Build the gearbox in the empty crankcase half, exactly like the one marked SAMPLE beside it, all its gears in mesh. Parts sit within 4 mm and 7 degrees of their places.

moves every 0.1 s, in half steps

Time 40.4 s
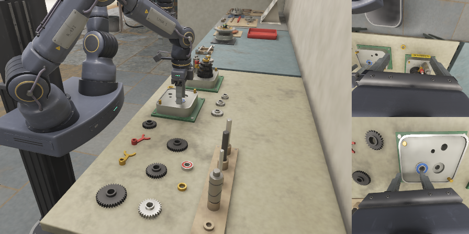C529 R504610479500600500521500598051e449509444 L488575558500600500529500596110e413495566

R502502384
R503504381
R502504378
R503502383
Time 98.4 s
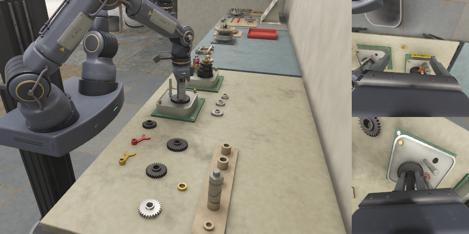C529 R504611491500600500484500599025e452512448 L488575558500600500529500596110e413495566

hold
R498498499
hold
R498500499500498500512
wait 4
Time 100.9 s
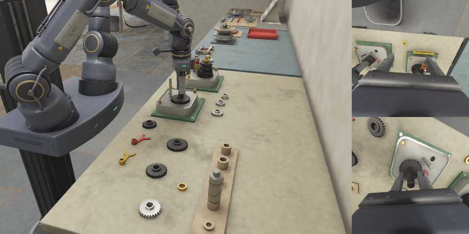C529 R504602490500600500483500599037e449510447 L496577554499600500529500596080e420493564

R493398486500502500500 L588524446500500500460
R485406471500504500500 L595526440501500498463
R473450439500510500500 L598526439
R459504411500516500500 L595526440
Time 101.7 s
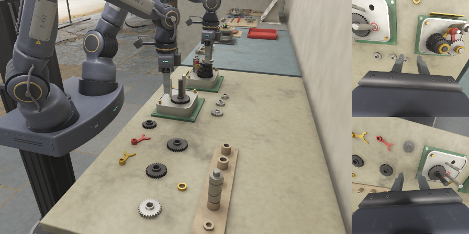C529 R491592460500600500501500600037e431496428 L535590530499600500529500596036e462498544

R450508387499518502500 L579568452
R450508387499520502500 L566582460
R453508391500518500500 L553590469
R450508387500518500500 L545590474
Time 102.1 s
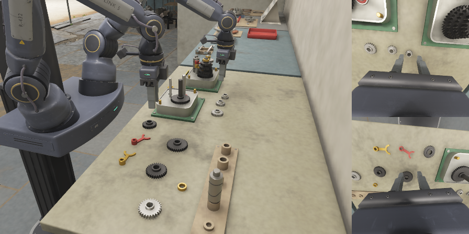C529 R482593440500600501513499599037e419493417 L548605523499600500529500596036e479510536

R452508388498518499500 L528572482
R452506393497518501500 L515548491
R452506393500518500500 L503528497
R455506401500516500500 L500516500
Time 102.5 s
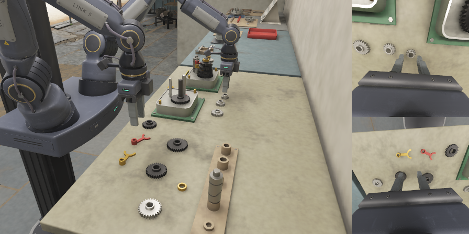C529 R473595417500600501525499597037e408492410 L552616521500600500529500596036e486517533

R465506423 L497508501
R477504448 L499504502
R486502472
R492500483
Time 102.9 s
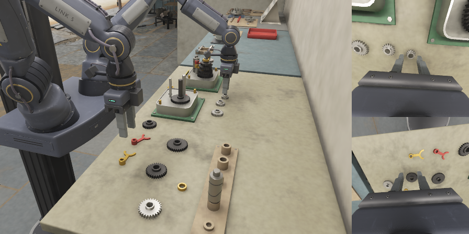C529 R467596405500600501529499596037e403492408 L552618521500600500529500596036e487517533

R495498491
R495498496
hold
R498500499
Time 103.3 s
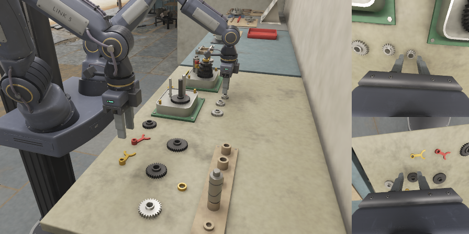C529 R467596404500600500529500596037e402492407 L552618521500600500529500596036e487517533

hold
hold
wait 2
R498498504
hold
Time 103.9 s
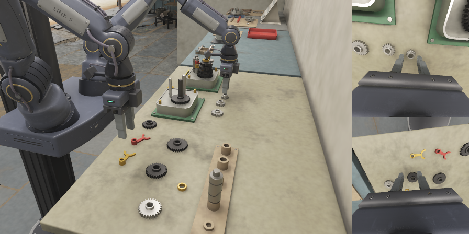C529 R467596404500600500529500596037e403492407 L552618521500600500529500596036e487517533

hold
hold
L497508501
L499520502
L499526502
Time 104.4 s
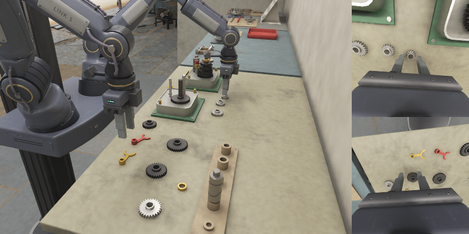C529 R467596404500600500529500596037e403492407 L552620521500600500529500596036e487518533

L499524502
L497514501
hold
hold
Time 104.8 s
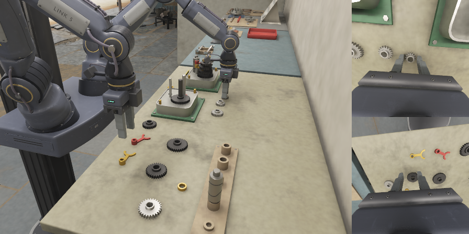C529 R467596404500600500529500596037e403492407 L552623521500600500529500596036e489520533

hold
L500498500500498500464
hold
L498498499500500500500
hold
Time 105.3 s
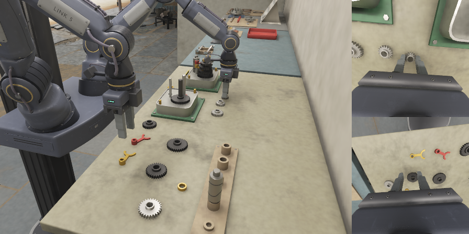C529 R467596404500600500529500596037e403492407 L552623521500600500529500596022e489520533

hold
L497498501
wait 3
L496484498
L490466498
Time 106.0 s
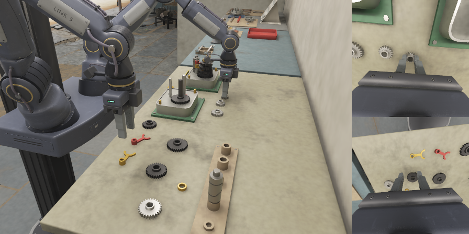C529 R467596404500600500529500596037e403492407 L552623521500600500529500596021e488519533

L470446489500498500500
L446434480500496500500
L425426471500494500500
L415426466500492500500
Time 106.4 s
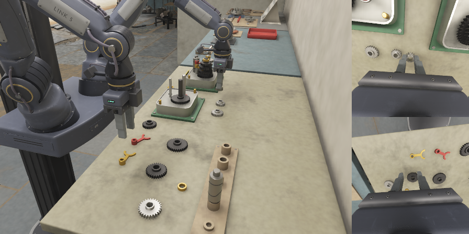C529 R467596404500600500529500596037e403492407 L543610517500600500527500596021e478509533

L413430465500490500500
L410430466499490502500
L410430466499490502500
L411430464499492502500
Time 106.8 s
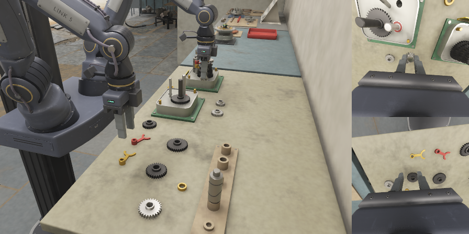C529 R467596404500600500529500596037e403492407 L527598511500600500521500598021e462497536

L413434465500492500500
L419444470500492500500
L438466476
L461492484501496503500
